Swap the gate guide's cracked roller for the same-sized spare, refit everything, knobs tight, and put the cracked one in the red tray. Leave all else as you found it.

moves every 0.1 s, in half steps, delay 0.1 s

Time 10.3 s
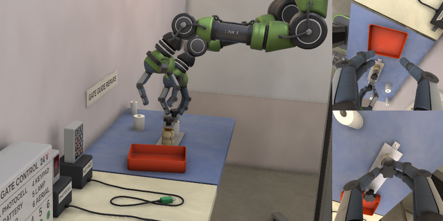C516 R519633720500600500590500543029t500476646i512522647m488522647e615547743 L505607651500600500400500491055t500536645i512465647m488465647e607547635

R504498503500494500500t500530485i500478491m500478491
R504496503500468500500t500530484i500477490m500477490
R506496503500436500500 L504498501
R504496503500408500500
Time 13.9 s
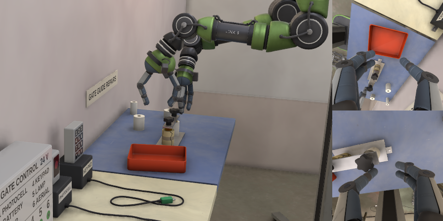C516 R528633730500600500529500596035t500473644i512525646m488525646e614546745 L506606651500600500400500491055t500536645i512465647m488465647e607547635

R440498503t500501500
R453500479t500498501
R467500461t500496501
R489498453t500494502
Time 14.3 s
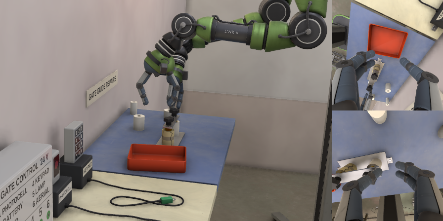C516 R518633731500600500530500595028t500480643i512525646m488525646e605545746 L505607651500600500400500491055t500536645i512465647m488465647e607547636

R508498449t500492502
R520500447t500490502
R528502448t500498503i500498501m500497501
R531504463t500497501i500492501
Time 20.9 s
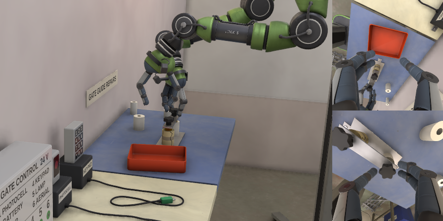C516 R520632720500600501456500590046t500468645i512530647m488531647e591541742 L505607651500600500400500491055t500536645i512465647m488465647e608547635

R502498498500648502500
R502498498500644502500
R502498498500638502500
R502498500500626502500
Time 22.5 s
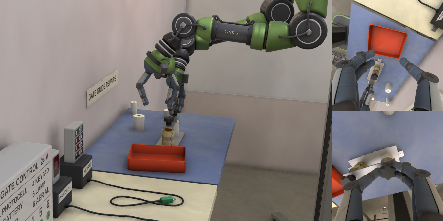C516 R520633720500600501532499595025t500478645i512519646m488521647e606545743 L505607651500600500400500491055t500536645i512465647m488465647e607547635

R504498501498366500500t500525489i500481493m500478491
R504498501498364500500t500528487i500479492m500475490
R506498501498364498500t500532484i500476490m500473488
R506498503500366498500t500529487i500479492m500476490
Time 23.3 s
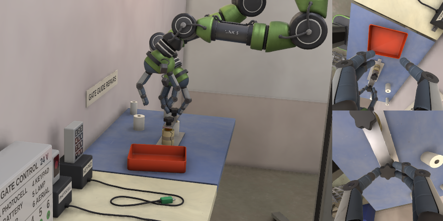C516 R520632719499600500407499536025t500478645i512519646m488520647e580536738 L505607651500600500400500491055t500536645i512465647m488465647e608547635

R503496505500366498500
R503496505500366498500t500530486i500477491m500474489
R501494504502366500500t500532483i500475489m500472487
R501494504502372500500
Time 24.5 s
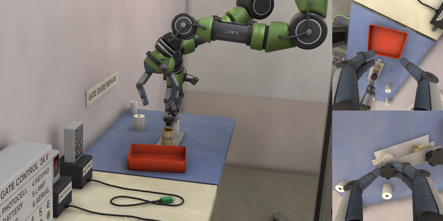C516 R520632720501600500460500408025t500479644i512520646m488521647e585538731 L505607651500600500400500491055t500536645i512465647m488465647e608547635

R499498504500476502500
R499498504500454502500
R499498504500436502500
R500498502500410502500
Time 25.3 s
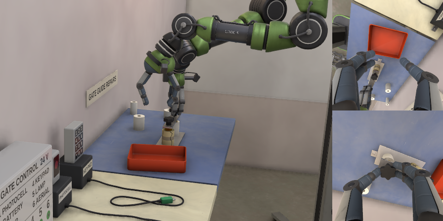C516 R520632720501600500534499406024t500479644i512520646m488521647e597543734 L505607651500600500400500491055t500536645i512465647m488465647e607547635

R500496500499366504500
R500496500499366504500
R500494500497370504500
R500492500499384504500
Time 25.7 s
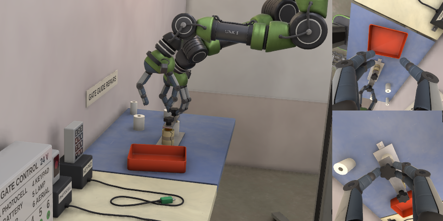C516 R520632720502600500589498455024t500479644i512519646m488521647e609546740 L505607651500600500400500491055t500536645i512465647m488465647e607547635

R500492500497404506500
R500490500499436506500
hold
R500492500497486504500
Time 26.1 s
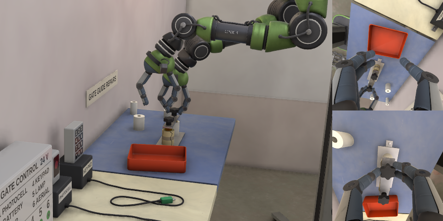C516 R520632720501600501600499504024t500478644i512519646m488521647e615547743 L505607651500600500400500491055t500536645i512465647m488465647e607547635

hold
hold
hold
hold
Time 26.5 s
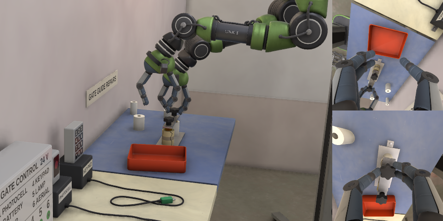C516 R520632720501600501600499508024t500478644i512519646m488521647e615547743 L505607651500600500400500491055t500536645i512465647m488465647e608547635

R500494498t500519493i500486495m500483494
R500496498500502502500t500502500i500498500m500498500
Rt500499500i500501500m500501500
R500498500500506502500t500498500i500502500m500502500
R500500500498528502500t500497499i500503499m500503499
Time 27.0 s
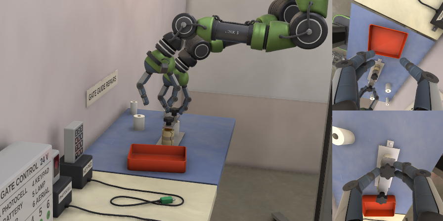C516 R520632720501600501600499507029t500476645i512521647m488522647e615547743 L505607651500600500400500491055t500536645i512465647m488465647e607547635

R502500498498556500500t500493500i500509500m500508500
R502498498500588500500t500492500i500511500m500509500
R500498500500610500500t500496501i500507500m500506500
R500498500502628502500t500498501m500502500
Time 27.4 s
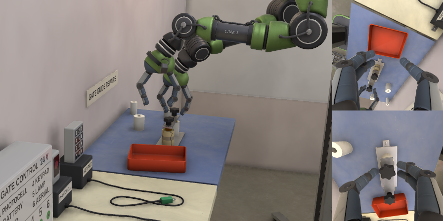C516 R520632720502600500597499475044t500469645i512530646m488530647e614546742 L505607651500600500400500491055t500536645i512465647m488465647e607547635

R498498500502638502500
R500496500502644502500
R500496502502648502500
R502498500502648500500
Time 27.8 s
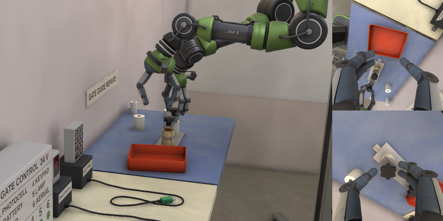C516 R520632720500600499552499415046t500468646i512531646m488531647e604545737 L505607651500600500400500491055t500536645i512465647m488465647e607547635

R502498500500648498500
R502498500500648498500
R504498501500648498500
R504498501500648498500
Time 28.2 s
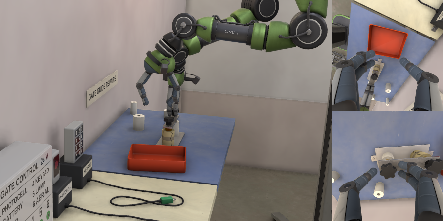C516 R520632720499600500472499404046t500468646i512531646m488531647e590540732 L505607651500600500400500491055t500536645i512465647m488465647e607547635

R504496501500648498500
R504496501498648498500
R504496501498648498500
R504498501500648500500
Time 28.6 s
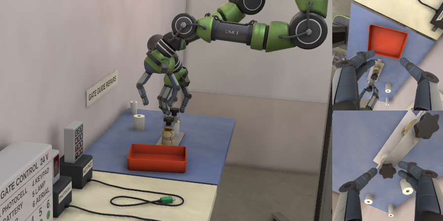C516 R520632720500600500410500457046t500468646i512531646m488531647e578535732 L505607651500600500400500491055t500536645i512465647m488465647e608547635

R502498502500648500500
R502498500500648500500
R502498500498648500500
R502498500498648500500
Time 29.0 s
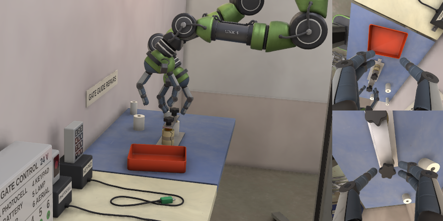C516 R520632720499600501407499538046t500468646i512531646m488531647e579536737 L505607651500600500400500491055t500536645i512465647m488465647e608547635

R504498501498648500500
R504498501498648500500
R504498499498648500500
R502498498498648502500
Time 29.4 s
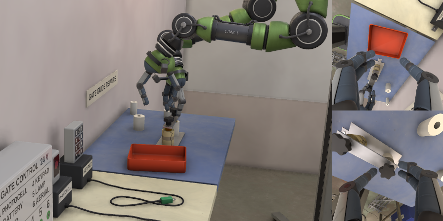C516 R520632720500600501466499594046t500468646i512531646m488531647e591541742 L505607651500600500400500491055t500536645i512465647m488465647e608547635

R502498500500648502500
R502498500500644502500
R502500500500638502500
R502500500500626502500
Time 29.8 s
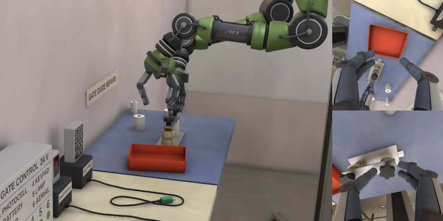C516 R520632720501600500546499589046t500468646i512531646m488531647e606545743 L505607651500600500400500491055t500536645i512465647m488465647e607547635

R500498498500610502500
R500498498499586504500t500508500i500493501m500492500
R500498498499552504500t500512500i500489501m500488500
R500498498500512502500t500512500i500488500m500488500
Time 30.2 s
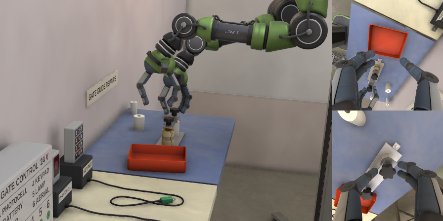C516 R520632720501600500588500547039t500472646i512528647m488527647e614546744 L505607651500600500400500491055t500536645i512465647m488465647e607547635

R502498498500470500500t500503499i500498499m500498499
R504498501500434500500t500512495i500494497m500493497
R504500501500404500500t500524488i500485493m500483492
R504498499500384500500t500533483i500478491m500477490
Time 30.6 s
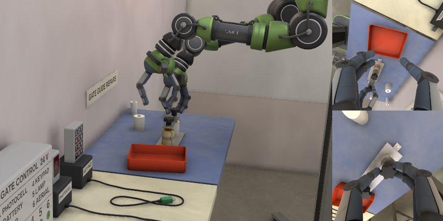C516 R519632720500600500580500560027t500476645i512520645m488521646e614546744 L505607651500600500400500491055t500536645i512465647m488465647e607547635

R504498499500370500500t500531484i500481492
R506496501498364500500t500532483i500479492m500476490
R506496501498362500500t500532484
R506496503498362500500
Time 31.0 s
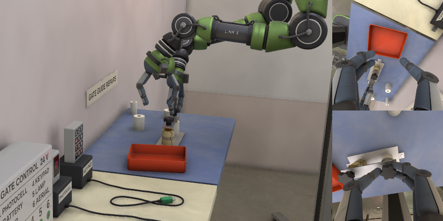C516 R519632719500600501521499598024t500478644i512519645m488520645e605545743 L505607651500600500400500491055t500536645i512465647m488465647e608547635

R506496503498362500500
R506496503498360498500
R505496505498360498500
R503496505501362496500
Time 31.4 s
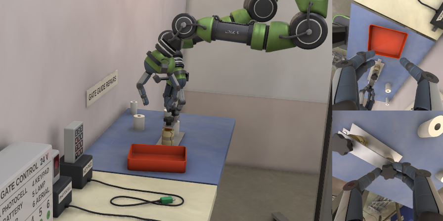C516 R520632719498600500447499585024t500478644i512519645m488520645e592542742 L505607651500600500400500491055t500536645i512465647m488465647e608547635

R503496505501362496500
R503496505500362498500
R503496507500362498500
R501496506500362498500
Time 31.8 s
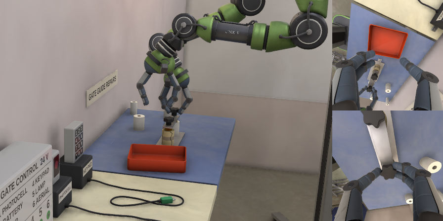C516 R520632719499600499403499524024t500478644i512519645m488520645e580536738 L505607651500600500400500491055t500536645i512465647m488465647e608547635

R501496506502362498500
R499496506502362498500
R499496504502362500500
R499494504502362500500
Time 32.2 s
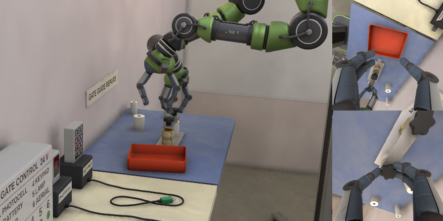C516 R520632719500600499414499449024t500478644i512519645m488520645e578535733 L505607651500600500400500491055t500536645i512465647m488465647e607547635

R499494504502362500500
R497492504504368501500
R498492502504384501500
R498490502504410501500
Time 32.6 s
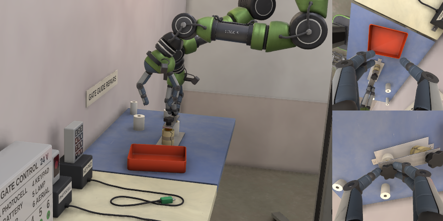C516 R520632720500600499473499404024t500478644i512519645m488521646e587539732 L505607651500600500400500491055t500536645i512465647m488465647e607547635

R500492502502446500500
hold
Rt500530485i500478490m500474489
hold
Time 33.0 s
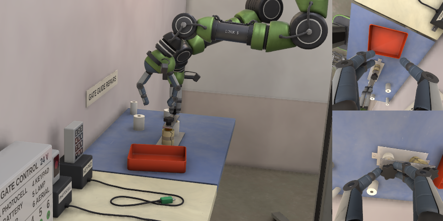C516 R520631720501600500504500400024t500479644i512519645m488521646e593541733 L505607651500600500400500491055t500536645i512465647m488465647e607547635

hold
hold
hold
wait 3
R504500501500472500500
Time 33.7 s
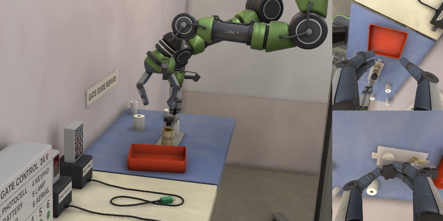C516 R520631720500600500504500400024t500479644i512519645m488521646e594542733 L505607651500600500400500491055t500536645i512465647m488465647e607547635

R502500500500442500500
R504500501500404500500
R504498501500380500500
R504498501500364502500
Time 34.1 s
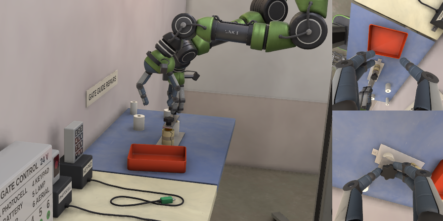C516 R520631720501600500537500407024t500479644i512519645m488521646e598543735 L505607651500600500400500491055t500536645i512465647m488465647e607547635

R502496502500360502500 L504500503
R500496502500374502500 L504502513500504500500
R500494502499396504500 L507508528500510500500
R498488502499434504500 L512518555500518500500
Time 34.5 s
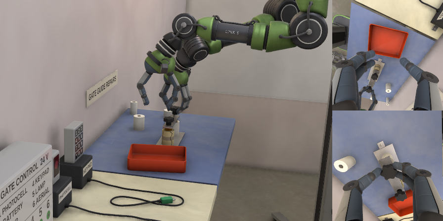C516 R520631720501600500590499457024t500479644i512519645m488521646e611546740 L505607652500600500400500492055t500536645i512465647m488465647e607547635

R502480502500466502500 L519528583500528500500
R502466502 L524536608500534500500
R507458503 L529542624500540500500
R515468517 L530544632502542500500
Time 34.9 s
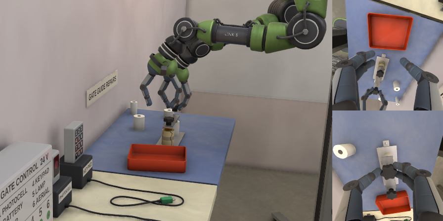C516 R520627720500600500597500478024t500479644i512519645m488521646e615547742 L508612665500600500400500507055t500536645i512465647m488465647e607547635

R529490532 L532546632502544500500
R547522554 L529550626502542500500
R558544568 L527554613502538500500
R568560580 L521564581502526500500
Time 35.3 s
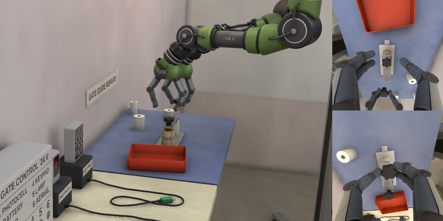C516 R524627726500600500597500478024t500479644i512519645m488521646e620547744 L513620686500600499405500531055t500536645i512465647m488465647e602547636

R570568583 L513568547502516500500
R565576576 L506562520
R553582561 L503548505
R535584539 L502528500
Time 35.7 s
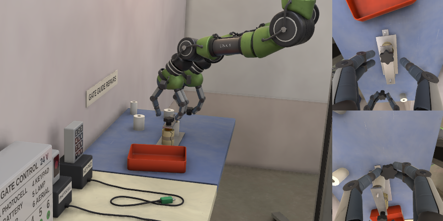C516 R535638739500600500597500477024t500479644i512519645m488521646e629547746 L514630695500600500408500540055t500536645i512465647m488465647e597547640

R519578520
R507562505
R502544500t500523491i500482493m500480493
R502526498t500508498i500494498m500493498 L502500498
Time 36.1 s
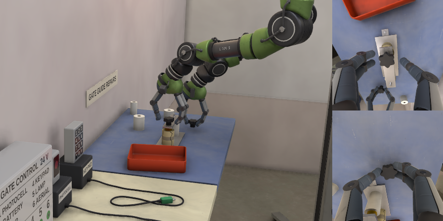C516 R538650742500600500597500477024t500479644i512519645m488521646e627547746 L514633695500600500408500540055t500536645i512465647m488465647e596547640

Rt500499500i500501500m500501500
Rt500498500i500502500m500502500
Rt500497500i500503500m500503500
R502500500t500497500i500504500m500504500
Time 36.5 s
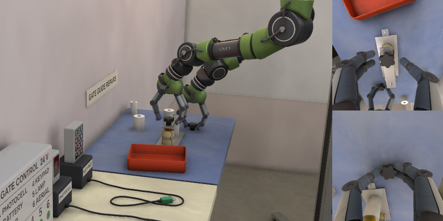C516 R538653742500600500597500477029t500476645i512521645m488523646e625547745 L515633695500600500408500540055t500536645i512465647m488465647e596547640

Rt500489500i500512501m500511500
Rt500491500
Rt500493501
Ri500504501
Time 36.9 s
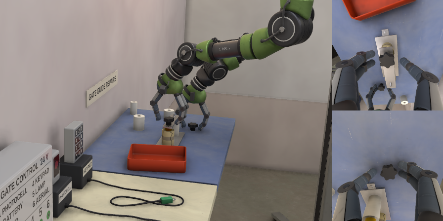C516 R538653742500600500597500477048t500466645i512531646m488533646e625547745 L514633695500600500408500540055t500536645i512465647m488465647e596547640

hold
hold
R500498498
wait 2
R500486500 L502498500500498500500t500492500i500508500m500508500
R500472500 L502496500t500488500i500512500m500512500
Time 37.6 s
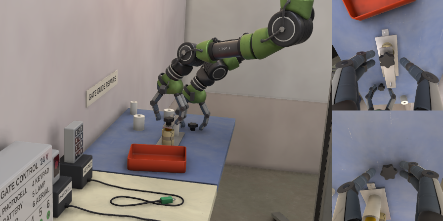C516 R538653742500600500597500477053t500465646i512534647m488534646e625547745 L514633695500600500408500540054t500536645i512465647m488465647e596547640

R493444505500502500500 Lt500488500i500512500m500512500
R484424511t500502500i500498500m500498501 L502496500500498500500t500488500i500512500m500512500
R457414524500504500500t500506499i500495499m500496500 Lt500496499i500504499m500504499
R434418538500504500500t500502500i500498500m500498500 Lt500487495i500511496m500510496
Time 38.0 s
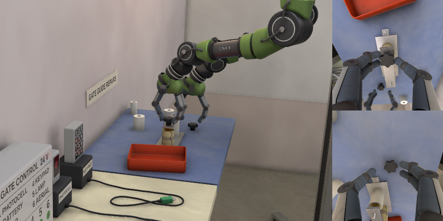C516 R536644743500600500597500477051t500466646i512533647m488534647e628547746 L515633695500600500408500539029t500523646i512477647m488478647e596547640

R416428545500504500500 L500500500t500476489i500518493m500518493
R416438547500504500500 L500500500500494500500t500471486i500522492m500521492
R434454536 L502498500500468500500t500471485i500523491m500523491
R457468524 L502498498500436500500t500471485i500524490m500525490
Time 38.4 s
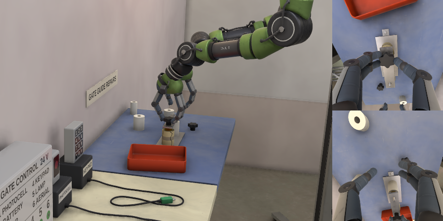C516 R523632750500600500597500474048t500467646i512532647m488532646e623547745 L514633695500600500407500537025t500521644i512479646m488479646e596547640

R477482514 L502498498500406500500t500470485i500525490m500526490
R488490508 L502498498500384502500
L502496500500380502500
L502496500499412504500
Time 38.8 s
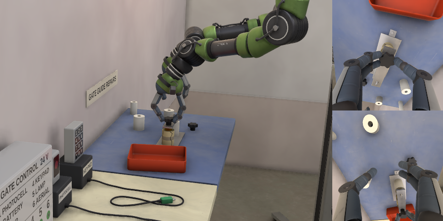C516 R519629753500600500597500474048t500467646i512532647m488532646e618547745 L514633694501600500401501487025t500521644i512480646m488479646e594546643

R502498500
hold
hold
hold
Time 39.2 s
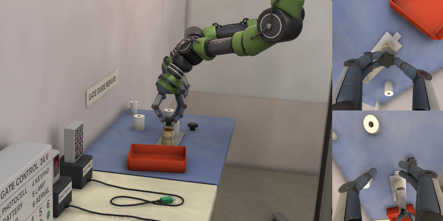C516 R519629753500600500597500474048t500467646i512532647m488532646e618547745 L515633694500600500409500459025t500521644i512480646m488479646e590546647

L513498496t500472487i500522491m500523491
L526498491t500487495i500510497m500511497
L543498488t500501500i500499500m500499500
L558500487t500500499i500497500m500497500
L566500494t500499499i500493501m500495500
